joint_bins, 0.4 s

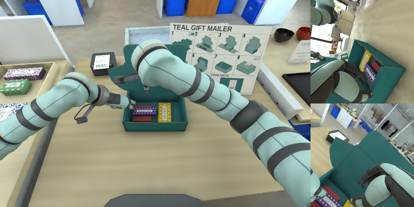R joints 69 17 -43 108 80 -141 124, 489 30 196, 5 7 -100, 100 1 5, 28, tips 13 19 104, 17 59 105, 3 59 105. L joints 41 50 -34 119 86 -75 -19, 470 118 99, 42 0 -91, 0 100 0, 19, tips 13 -24 104, 18 -55 105, 4 -57 105. Torso joints 232. Base. Head 0 45. Camera 146 1 548, 60 0 -80, 0 -100 0

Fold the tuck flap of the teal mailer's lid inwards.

169 166 135 143 179 134 149 84 128 126 129 128 130 129 128 128 128 128 128 128 128 128 128 128 71 128 130 129 128 126 129 128 128 128 127 128 128 128 128 128
